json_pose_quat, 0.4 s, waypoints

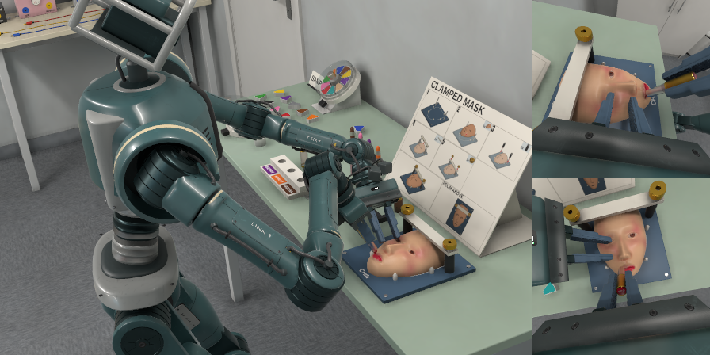R 444 -60 102, 42 9 -90, 21 -98 0, 15. L 506 -22 62, 9 -72 -68, -99 -11 -2, 26. Base. Camera 64 -1430 1024, 11 87 -47, 98 -18 -11
{"right": {"position": [0.444, -0.060, 0.102], "rotation": [0.022, -0.970, -0.105, -0.219], "gripper": 0.015}, "left": {"position": [0.506, -0.022, 0.062], "rotation": [0.259, 0.680, -0.616, 0.302], "gripper": 0.026}, "base": [0.000, 0.000, 0.000]}

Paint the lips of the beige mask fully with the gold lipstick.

{"right": {"position": [0.444, -0.056, 0.099], "gripper": 0.000}, "left": {"position": [0.506, -0.022, 0.057], "rotation": [0.258, 0.682, -0.616, 0.298]}}
